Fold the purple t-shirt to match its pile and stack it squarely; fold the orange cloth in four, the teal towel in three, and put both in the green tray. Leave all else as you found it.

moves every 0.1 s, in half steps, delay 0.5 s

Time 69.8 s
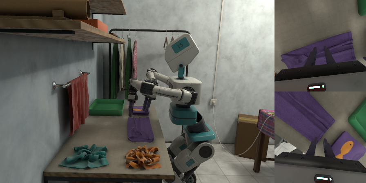C512 R520641703476597502449486585028e535566777 L489638662494600498515503599032e517568590

R506524499492530498500 L503526563501492495500
R504524500492528498500 L504528561501492495500
R503522501493524497500 L505530555501490495500
R502520499496518498500 L505530546502490496500
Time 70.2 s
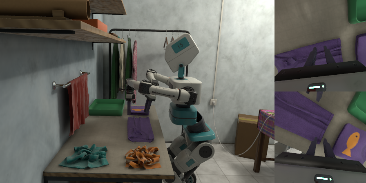C512 R523645703479598502472492596028e534569776 L486642681500600498507502600032e515572613

R502520499 L505530535501494497500
R502520499 L504528526501496497500
R502516499 L504526519
R500514500500500500504 L503524510
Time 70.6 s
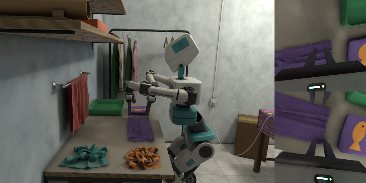C512 R524650703481598501493498600028e534572777 L487648694505600499500501600032e517577627

R500512500 L503518505
R500508500 L502512503
hold
hold
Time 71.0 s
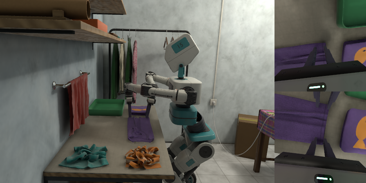C512 R524654703481598501497499600028e533574776 L488654700508600500497501600032e519581635

hold
hold
hold
R500504496500500500506 L501504497500500500506
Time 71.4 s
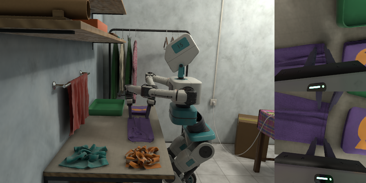C512 R524656703481598501497499600032e533575776 L489657701507600500497500600032e519583635

R500510488 L500508493
R500510488 L499508494
hold
R499500498
L502502499
L502504499
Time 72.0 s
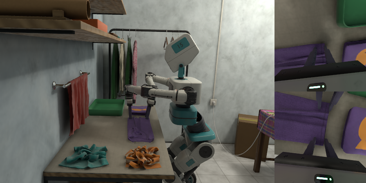C512 R524657702481598501497499600038e532576775 L489657700507600500497500600032e519583634

hold
L500502500
L500504500
R501502497498500501492 L501504497500500500492
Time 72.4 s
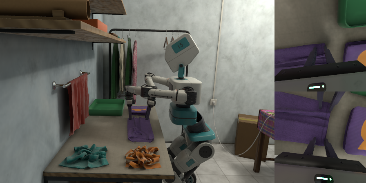C512 R524658701481598501497499600038e531576774 L489658700507600500497500600038e518583634

R500504496 L501504495
R500504493500500500490 L499504491500500500490
R499504491502500499491 L500504488
R499504491500500500490 L500504488
R499504491500500500493 L501506490500500500490
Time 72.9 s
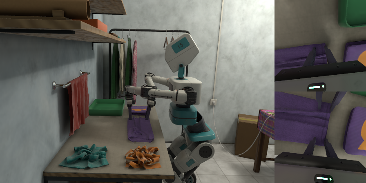C512 R524658701481598500497499600038e531576774 L489658700507600500497500600038e518584633

R499504491500500500491 L500506488498500501490
R498506489500500500492 L500504488499500498491
R500506493500500500495 L501506490499500498491
L500506496500500500495
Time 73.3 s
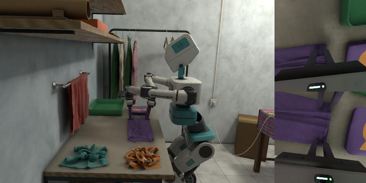C512 R524658699481598501497499600018e529577772 L489658698507600500497500600028e517583631

hold
hold
hold
R500500500500500500490 L500500500500500500500
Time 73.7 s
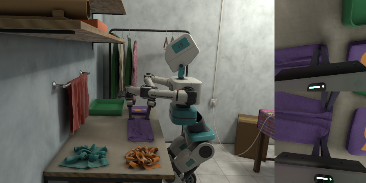C512 R524658697481598501497499600004e528577770 L489659697507600500497500600008e517583629

hold
hold
R500502500
R500500500 L500500500
hold
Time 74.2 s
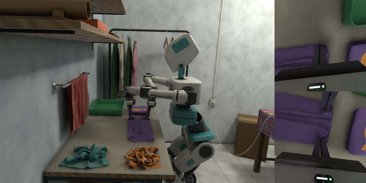C512 R524658697480598501497498600004e528577770 L489658697506600501497500600003e517583629

hold
hold
hold
R500500500500500500512 L500502500500500500513
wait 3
R500502500
hold
R500500500 L500500500
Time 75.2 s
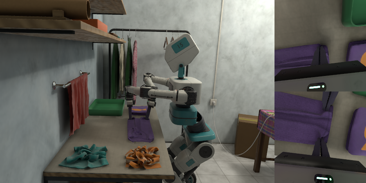C512 R524658697480598501497498600004e528577770 L489658697506600501497500600004e517583629

R500496500496500500500 L499498498497500502500
R501494502493500500510 L500496500495500503511
R501496506493500500500 L500494504495500503500
R500496512496498500538 L500496507497500502540
R500498516496498500500 L501498509497500502500
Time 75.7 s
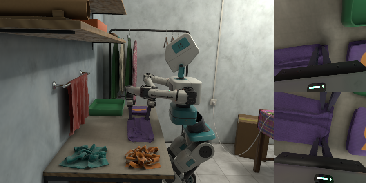C512 R524658697480598501497498600015e528577770 L489658697506600501497500600015e517583629

R500500516496500500500 L502500511496500505500
R501502513496500500500 L499500510496500505500
R500504507494500501500 L500502507
R500506504494498501500 L499502503498500501500
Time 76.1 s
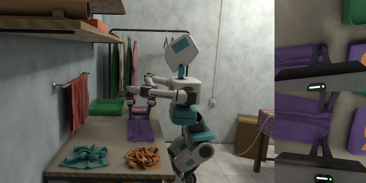C512 R524657698481598497497503600016e532577775 L489657697504600497497503600030e518582631

hold
R500502500
hold
hold
